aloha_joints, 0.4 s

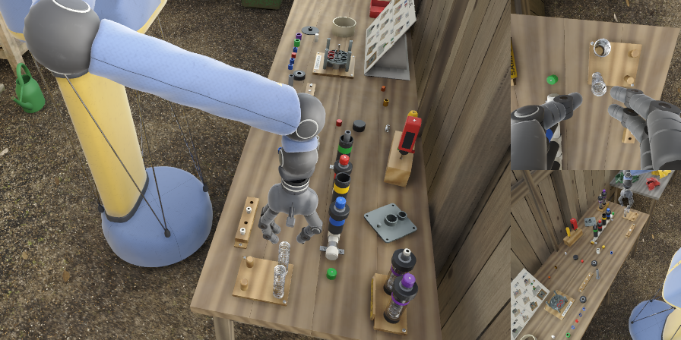R joints 99 67 -123 86 -67 6 -70, 699 -685 159, -2 1 -100, -100 4 2, 41, tips 0 -32 177, 15 31 178, -15 31 178. Torso joints 870. Base. Camera 720 -1338 1019, -11 70 -70, 99 16 0
[1.732, 1.177, -2.147, 1.494, -1.166, 0.097, -1.214, 0.27, 0.000, -0.032, 0.177, 0.015, 0.031, 0.178, -0.015, 0.031, 0.178, 0.870, 0.000, 0.000, 0.000]

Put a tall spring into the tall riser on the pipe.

[1.732, 1.185, -2.148, 1.489, -1.168, 0.094, -1.226, 0.27, 0.000, -0.032, 0.176, 0.015, 0.032, 0.178, -0.015, 0.031, 0.178, 0.870, 0.000, 0.000, 0.000]
